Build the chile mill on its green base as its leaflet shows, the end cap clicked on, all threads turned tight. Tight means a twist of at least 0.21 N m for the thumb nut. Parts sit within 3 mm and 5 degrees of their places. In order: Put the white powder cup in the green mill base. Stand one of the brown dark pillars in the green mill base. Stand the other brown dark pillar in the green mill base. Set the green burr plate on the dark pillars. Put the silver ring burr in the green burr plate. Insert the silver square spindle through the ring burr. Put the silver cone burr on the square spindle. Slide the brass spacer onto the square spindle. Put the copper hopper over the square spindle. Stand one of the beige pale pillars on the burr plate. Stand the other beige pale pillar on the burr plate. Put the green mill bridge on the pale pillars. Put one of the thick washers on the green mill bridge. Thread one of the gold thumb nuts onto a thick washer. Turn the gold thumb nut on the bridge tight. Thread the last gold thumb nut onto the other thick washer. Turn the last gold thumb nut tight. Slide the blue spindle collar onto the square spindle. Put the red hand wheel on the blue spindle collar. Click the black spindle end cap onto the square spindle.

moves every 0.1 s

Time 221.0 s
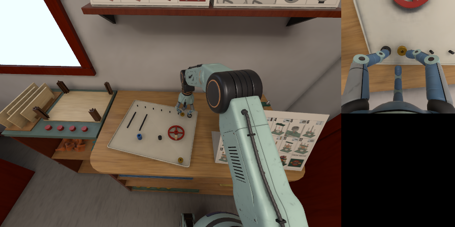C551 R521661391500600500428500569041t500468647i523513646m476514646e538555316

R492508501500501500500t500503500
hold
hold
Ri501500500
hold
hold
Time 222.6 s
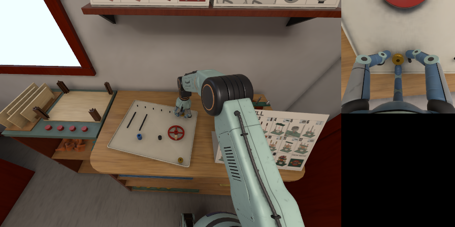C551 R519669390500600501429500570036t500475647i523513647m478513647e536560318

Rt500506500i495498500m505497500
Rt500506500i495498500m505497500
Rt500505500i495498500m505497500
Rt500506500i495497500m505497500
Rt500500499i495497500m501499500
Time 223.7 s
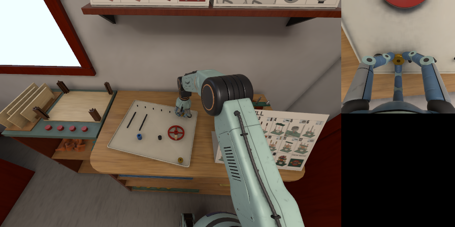C551 R519669390500600501429500570021t500482647i517509646m484510647e536560318

hold
R500498500
R501490500500499500500
R505480500500498500500
R520473500500493500500i488495495m512491494
R536471498499487500500
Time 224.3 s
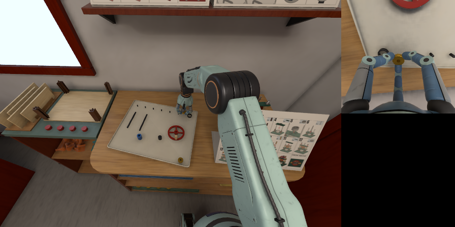C551 R523662390500600501425500566021t500482647i517509646m484510647e538555316

R547472496499483500500t500510496i488495494m513491493
R553475492500481500500t500511495i486493493m515490492
R555476490500480500500t500513494i485492492m517489490
R555476489499479500500m518489490
R555476488499479500500i485492492
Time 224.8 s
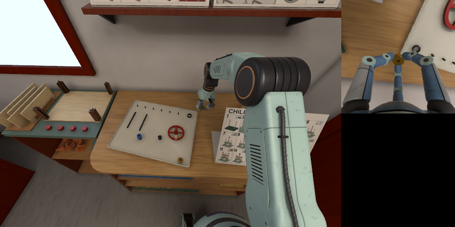C551 R551648386499600500407499536021t500482646i516510646m483509647e552542310

R555476488500480499500
R554476488500480499500
R554476488499479499500
R555477488499479499500
R554477488500480500500
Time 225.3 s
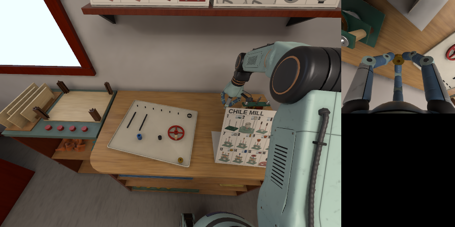C551 R581635380499600500400499498021t500482646i516509646m484509647e565535302

R555476488500480500500
R555475488500479500500
R554477488499479499500
R555477489500479499500
R555480497500479500500
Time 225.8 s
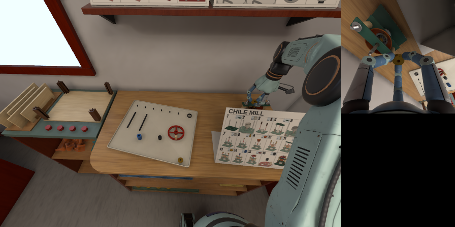C551 R611622373498600500408498460021t500482646i516509646m484509647e578533297

R554483506500478500500
R548491519500479499500
R540498528500481499500
R526507523500487500500
R514513513500493500500
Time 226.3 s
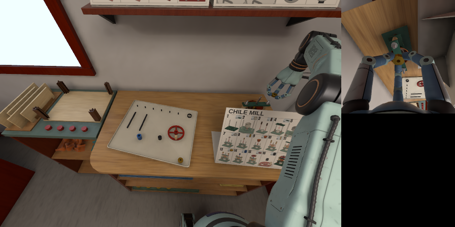C551 R634618382498600499428498431021t500482646i516509646m484509647e592554307

R504509505
R500503502
hold
hold
R500506501501499499500
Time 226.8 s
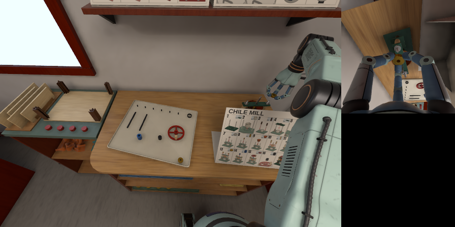C551 R635621383498600499430498429021t500482646i516509646m484509647e593558308

R501510502
R501512501
R500512501t500511495i487495493m515490491
R500507500t500509496i489496495m513491493
hold
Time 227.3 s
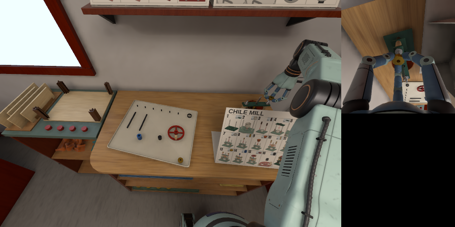C551 R636626384499600500430499428021t500482646i516510646m483509647e593558309

hold
hold
R500502500
R500504500501500500500
R500505500
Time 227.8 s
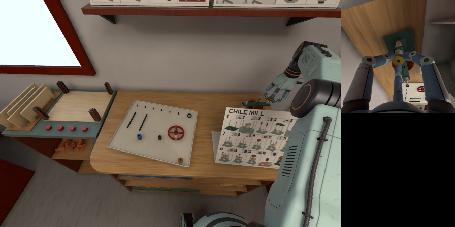C551 R636627384499600501430500428021t500482647i516510646m483509647e593557308

R500504500
R500505500
R500506500
R500509500
R500510500
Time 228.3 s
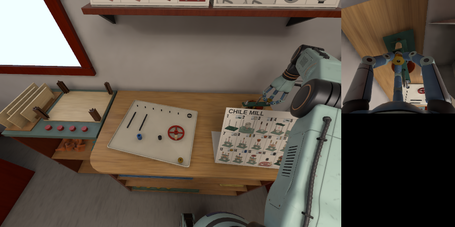C551 R636631384499600501430500428021t500482647i516510646m483509647e593558308

hold
R500502500
R500502500t499510496i489494495m515492492
Rt499510495i488493494
R500502500500504500500t499512494i486492492m518490490
R500501500499525501500t499513494i485492492
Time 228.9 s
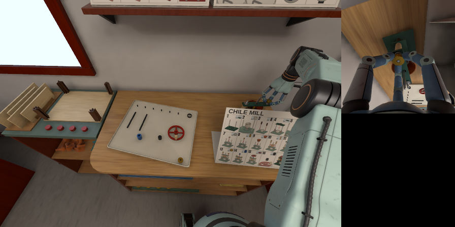C551 R636632384499600501425500434021t500482646i516509646m484510647e593558309

R500501500499547501500t499513494
R500501500499556501500t499513494m517489490
R499501500499559501500
R499501500499560501500
R499501501499559501500
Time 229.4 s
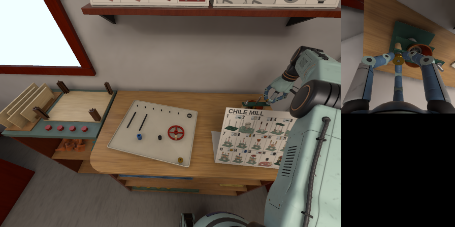C551 R636632384498600500406498533021t500482646i517509646m484510646e593558309

R500501501499559501500t499513494i483494492m517488490
R500501501499559501500
R499501501499559500500
R499501501499559500500
R500501501499558501500
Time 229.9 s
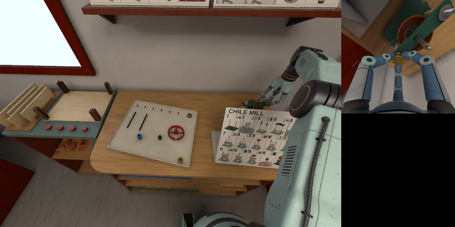C551 R636632384498600500488500599021t500482646i517509646m484510646e593559309

R500501501499558501500
R500501501499559501500i483495492m516488490
R500501501499559500500
R500501501499559500500
R500501501499558501500
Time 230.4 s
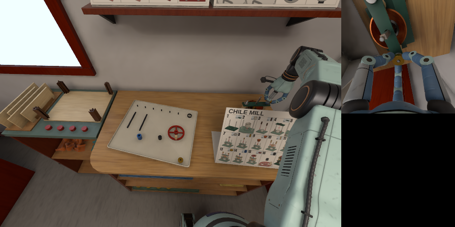C551 R635632384498600500584502554021t500482646i516509646m484509646e594559309

R501501501499558501500
R501501501498558500500
R500501500498559500500
R500501500499559500500
R500501500499559500500
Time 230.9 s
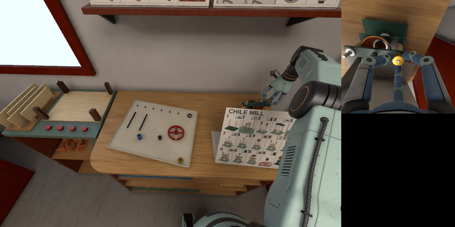C551 R635632384497600500586502449021t500482646i516509646m484509646e594560309

R500501500498559500500
R500501500498559500500
R500501500499558500500
R500500499499558500500
R500500499498555500500
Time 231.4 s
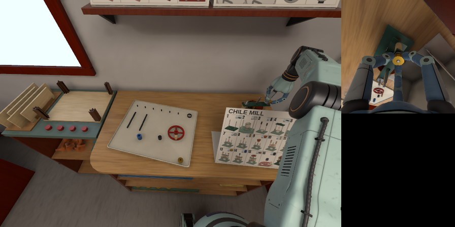C551 R636632384497600500493499400021t500482646i516509646m484509646e594560309

R499501500499535500500
hold
hold
hold
R500497500t500507498i492497497m509494496
R500494500500496500500t500499500i499500500m501500500
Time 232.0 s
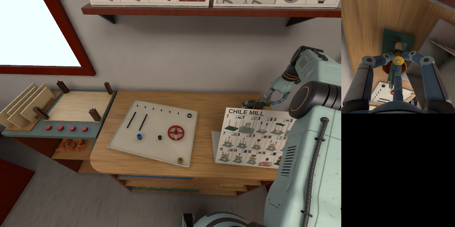C551 R636632384497600500474499404021t500482647i516509646m483509647e594560309

R500493500500475500500t500498500i502501500m498501500
R500492500501453500500t500496499i503502499m497502499
R500495499502443500500t500496499i504502499m497502499
R501499499501441500500i502501500
R501500500501442500500t500498500i502501500
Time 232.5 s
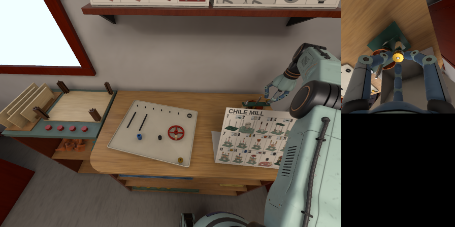C551 R636629384497600499551501414031t500477646i520512646m480512646e594559309

R500501501501441501500
R500500500502441501500i501500500
R500500500502441500500
R500499500502441500500
R499501500501441500500
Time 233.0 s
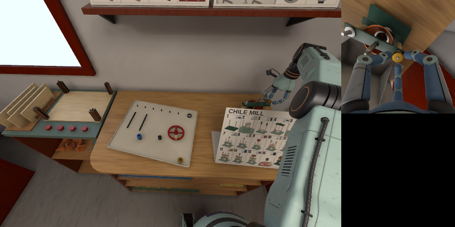C551 R636629384497600500600503508032t500476646i521512646m479512646e594560309

R500501500501441500500
R500500500501440500500
R500500500502441500500
R500500500502441500500
R500500499501441500500
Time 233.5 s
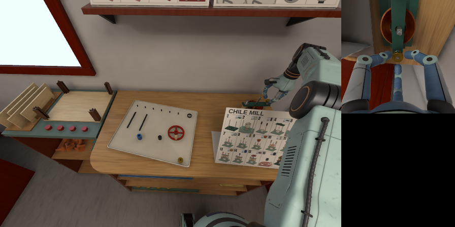C551 R636629384497600500536501593032t500476646i521512646m479512646e594559309

R500500500501442500500
R500500500501441500500
R500500500501441500500
R500500500501441500500
R500500500502441500500
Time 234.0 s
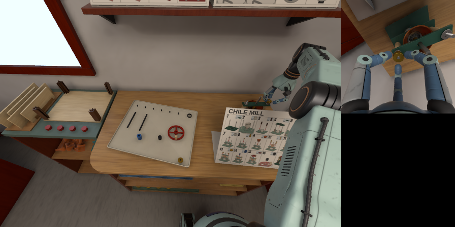C551 R636629384497600499432499574032t500476646i521512646m479512646e594560309

R500500500502442501500
R500500500501441500500
R500501500501441500500
R499501500502441500500
R499504500502442500500
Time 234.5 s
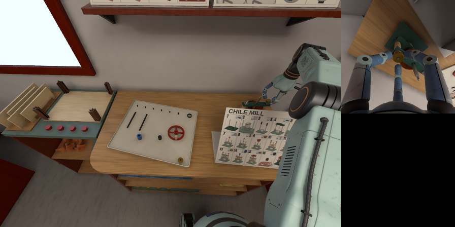C551 R636630384497600499404497472032t500476646i521512646m479512646e594560309

R499507500501446500500
R500506500501466500500
R500502500501487500500
R500499500
hold
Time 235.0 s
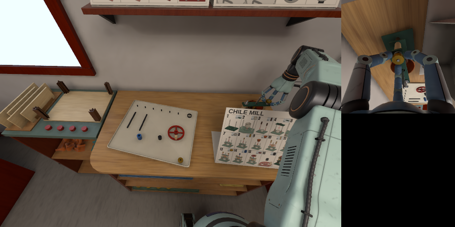C551 R635631384497600500431497427032t500476646i521512646m479512646e594560309

Rt500504500i497499500m504498500
Ri497499500
Rt500504500i497499500
Rt500499500i501500500m501500500
Rt500504498i495497498m506497497
Rt500507498i492495497m509495496
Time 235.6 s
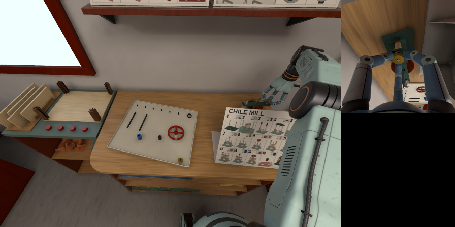C551 R635632384497600500431497428024t500480646i518510645m483510646e594560309

R500500500500504500500t500505498i494497498m507496497
R500500500499523500500t500505498i494496497m508495496
R500500500499544500500t500506497i492495496m509495495
R500500500499553500500t500508497i490495495m510494495
R500500499498555500500
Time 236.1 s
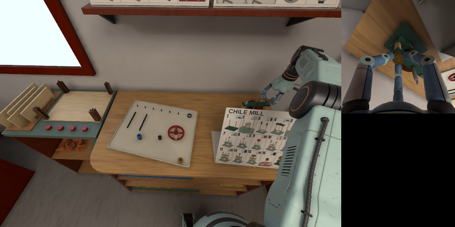C551 R635632384497600500403497474022t500481646i517509645m484510645e594560309

R500500499498555500500t500509496i488495494m511493494
R500500500498555500500t500510495i487494493m513492493
R500500499499555500500t500511495i486493493m514492493
R499500500499554500500
R499500500498555500500
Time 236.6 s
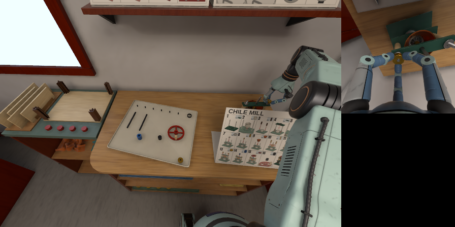C551 R636632384497600499436499577021t500481645i517509645m484509645e594560309

R499500500498555500500
R499499500499555500500
R499499500499555500500
R499500500499556500500
R499500500499555500500
